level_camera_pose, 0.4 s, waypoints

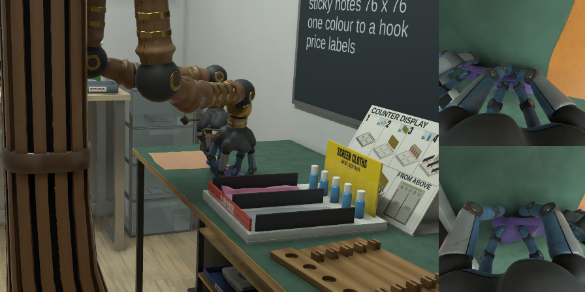R 54 522 1829, -7 98 19, 42 -15 90, 50, tips 0 -35 179, 35 0 179, 0 35 179, -35 0 179. L 12 507 1942, 6 98 -16, -91 12 40, 1, tips 0 9 181, 12 2 181, 0 -12 182, -12 -5 183. Base. Camera 548, 1 23 97, 100 -4 0
R514631707493598519542485590050t500500500i500500500m500500500r500500500 L503627736506598484409512540001t500500500i500500500m500500500r500500500 B500500500

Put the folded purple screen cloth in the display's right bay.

R514631707493598519542485589040t500506500i495500500m500496500r505500500 L503627736506598484409512540000t500475483i465498474m501536473r538505474
